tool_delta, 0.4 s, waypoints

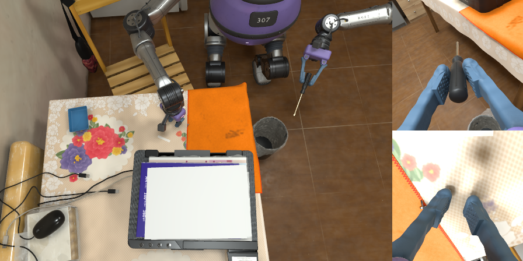R -103 1112 421, -1 100 -3, -76 1 65, 18. L 384 1017 536, -33 37 -87, -93 0 36, 15. Camera 1142, -2 95 32, 100 2 0

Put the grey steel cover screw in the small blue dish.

R481466500505495462500 L500500500500500500485
